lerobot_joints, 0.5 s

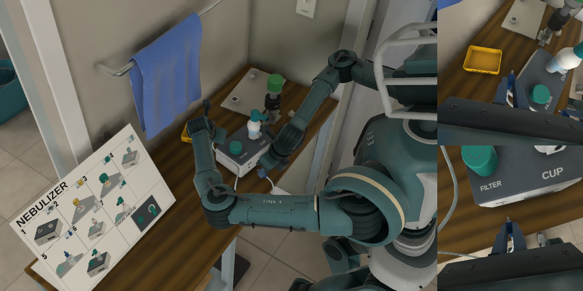R joints 82 10 -105 103 -120 74 105, 411 40 49, 30 7 -95, -8 -99 -9, 12. L joints 75 31 -85 74 -79 50 -36, 597 63 110, 22 -59 -78, -94 -35 0, 12. Torso joints 397. Base. Camera -74 859 1196, 43 -52 -74, -77 -64 1
{"right_j1.pos": 82.2, "right_j2.pos": 10.0, "right_j3.pos": -105.5, "right_j4.pos": 102.9, "right_j5.pos": -120.2, "right_j6.pos": 74.1, "right_j7.pos": 105.4, "right_grip.pos": 11, "left_j1.pos": 75.5, "left_j2.pos": 31.2, "left_j3.pos": -84.8, "left_j4.pos": 73.6, "left_j5.pos": -79.4, "left_j6.pos": 50.4, "left_j7.pos": -36.1, "left_grip.pos": 11, "t1.pos": 397.3, "forward.pos": 0.0, "left.pos": 0.0, "turn_left.pos": 0.0}

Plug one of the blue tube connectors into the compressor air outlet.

{"right_j1.pos": 81.7, "right_j2.pos": 9.7, "right_j3.pos": -105.4, "right_j4.pos": 102.0, "right_j5.pos": -120.5, "right_j6.pos": 73.4, "right_j7.pos": 105.3, "right_grip.pos": 6, "left_j1.pos": 75.1, "left_j2.pos": 30.0, "left_j3.pos": -84.6, "left_j4.pos": 72.1, "left_j5.pos": -79.4, "left_j6.pos": 49.8, "left_j7.pos": -36.3, "left_grip.pos": 6, "t1.pos": 397.4, "forward.pos": 0.0, "left.pos": 0.0, "turn_left.pos": 0.0}
